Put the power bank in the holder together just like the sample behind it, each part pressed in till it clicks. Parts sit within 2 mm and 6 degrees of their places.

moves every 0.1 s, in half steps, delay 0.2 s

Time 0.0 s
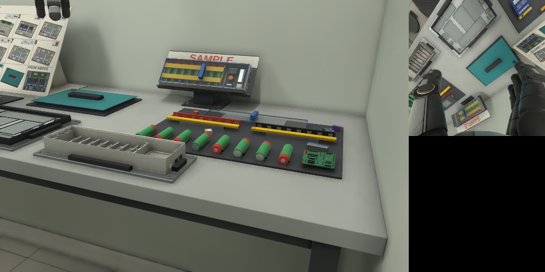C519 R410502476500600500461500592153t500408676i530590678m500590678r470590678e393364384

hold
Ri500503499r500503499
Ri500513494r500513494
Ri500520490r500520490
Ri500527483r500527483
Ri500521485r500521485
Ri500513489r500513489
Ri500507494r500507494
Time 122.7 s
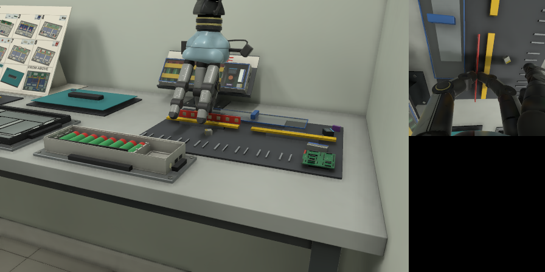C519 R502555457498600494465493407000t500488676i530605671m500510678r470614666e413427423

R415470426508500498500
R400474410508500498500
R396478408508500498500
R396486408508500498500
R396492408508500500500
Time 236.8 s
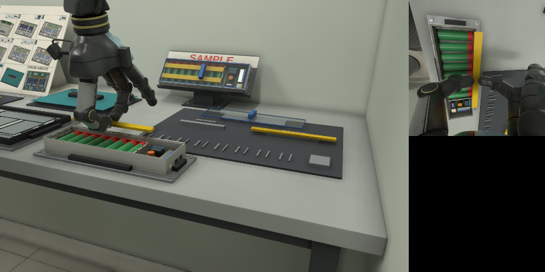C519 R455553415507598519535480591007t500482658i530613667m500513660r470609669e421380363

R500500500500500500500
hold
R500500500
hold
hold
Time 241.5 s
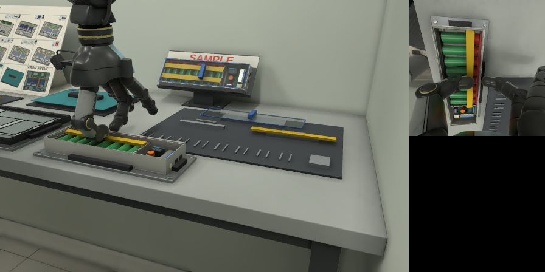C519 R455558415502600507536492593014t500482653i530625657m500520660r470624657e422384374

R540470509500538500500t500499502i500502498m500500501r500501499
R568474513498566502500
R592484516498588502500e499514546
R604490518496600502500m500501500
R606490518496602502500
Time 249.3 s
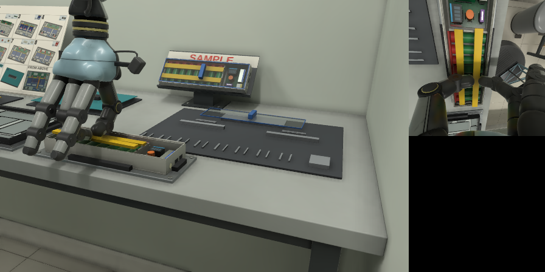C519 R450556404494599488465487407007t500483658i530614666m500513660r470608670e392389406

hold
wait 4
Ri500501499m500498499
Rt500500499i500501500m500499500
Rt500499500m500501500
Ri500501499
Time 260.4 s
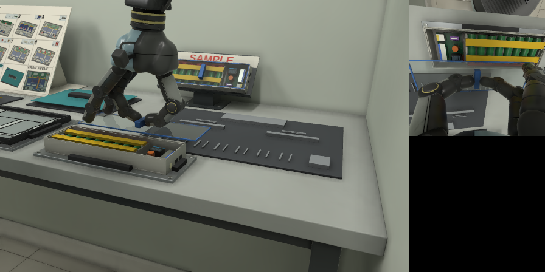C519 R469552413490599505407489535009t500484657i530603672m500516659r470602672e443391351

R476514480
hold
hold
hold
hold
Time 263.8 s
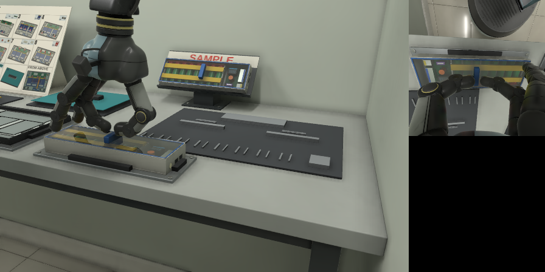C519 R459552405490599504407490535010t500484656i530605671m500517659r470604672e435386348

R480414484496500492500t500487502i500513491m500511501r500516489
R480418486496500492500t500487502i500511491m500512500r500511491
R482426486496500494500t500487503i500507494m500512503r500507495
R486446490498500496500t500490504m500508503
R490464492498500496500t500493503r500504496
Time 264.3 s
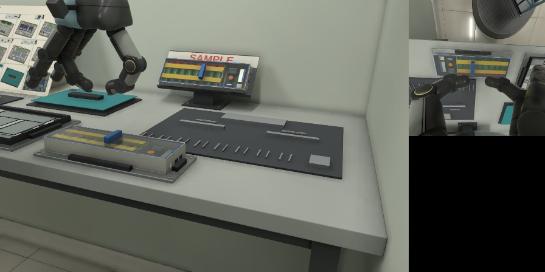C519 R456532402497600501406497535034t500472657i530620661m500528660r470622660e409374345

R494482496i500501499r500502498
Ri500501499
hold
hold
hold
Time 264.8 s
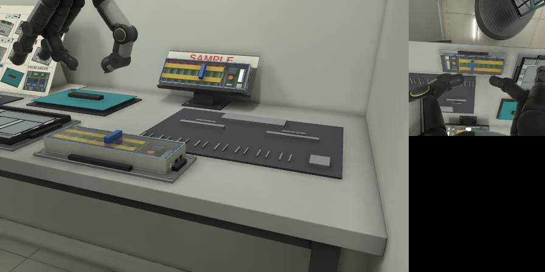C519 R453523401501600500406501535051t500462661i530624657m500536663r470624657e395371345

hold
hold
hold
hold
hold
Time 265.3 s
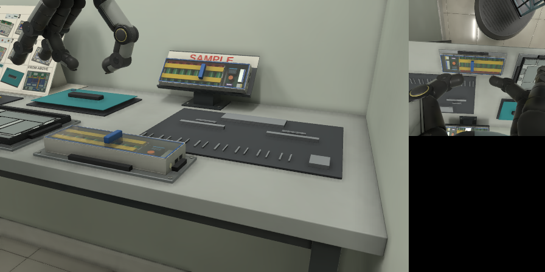C519 R453523401500600500406500535052t500461661i530624657m500536663r470625657e395371345

hold
hold
hold
hold
hold
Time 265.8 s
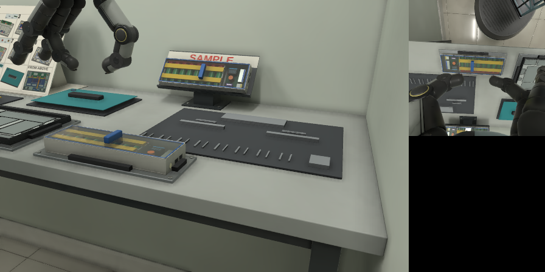C519 R453523401500600500406500535052t500461661i530624657m500536663r470625657e395371345

done
